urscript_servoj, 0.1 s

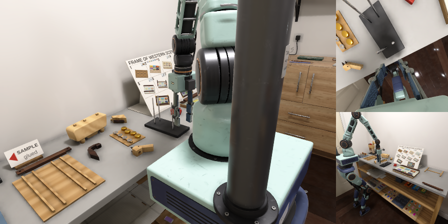R joints 48 27 9 126 -4 28 -22, 329 -233 87, 1 4 -100, -24 -97 -4, 46. Torso joints 383. Base. Camera -171 378 477, 63 -66 -41, -74 -66 -6
servoj([0.8342, 0.4739, 0.1637, 2.1998, -0.0752, 0.4889, -0.3811])
rq_move(170)
set_torso([0.383])
set_base([0.000, 0.000, 0.0000])

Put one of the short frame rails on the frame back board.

servoj([0.7255, 0.4521, 0.2284, 2.2486, -0.1350, 0.4734, -0.4281])
